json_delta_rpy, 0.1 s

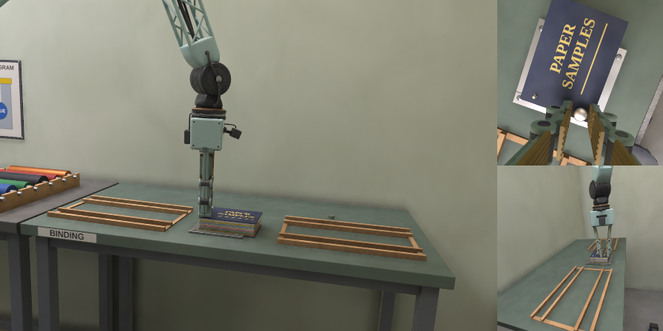R 538 -440 67, 0 0 -100, -93 -35 0, 25. Base. Camera -426 -898 369, 93 33 -17, 34 -94 5

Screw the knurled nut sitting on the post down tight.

{"arm": {"rotation": {"roll": 0.0, "pitch": 0.0, "yaw": 8.8}}}
